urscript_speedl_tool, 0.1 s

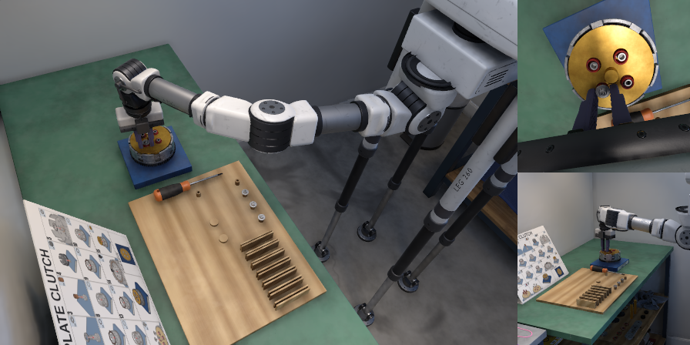R -255 830 750, 0 100 -1, 94 0 33, 19. Base. Camera 933, 5 78 62, 100 -7 0

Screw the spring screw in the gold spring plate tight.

speedl(in_tool([0.002, -0.010, -0.005, 0.01, 0.00, 2.07]), a=5)
rq_move(255)
set_base([0.000, 0.000, 0.00])
